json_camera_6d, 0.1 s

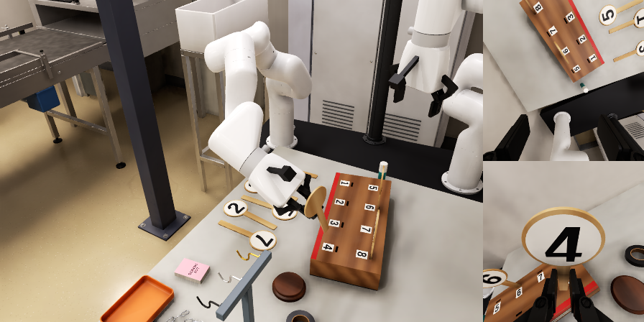R 157 105 941, 78 61 -17, -63 73 -26, 17. L 419 -138 987, 4 82 57, -58 -44 68, 89. Camera 1628, -6 -82 -56
{"right": {"position": [0.157, 0.105, 0.941], "rotation": [0.036, -0.309, -0.951, -0.628, 0.733, -0.262], "gripper": 0.017}, "left": {"position": [0.419, -0.138, 0.987], "rotation": [-0.814, 0.358, -0.458, -0.580, -0.442, 0.685], "gripper": 0.089}}

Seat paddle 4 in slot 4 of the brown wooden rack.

{"right": {"position": [0.169, 0.105, 0.938], "rotation": [0.145, -0.420, -0.896, -0.569, 0.705, -0.423], "gripper": 0.000}, "left": {"position": [0.419, -0.138, 0.987], "rotation": [-0.813, 0.359, -0.458, -0.580, -0.442, 0.685], "gripper": 0.089}}
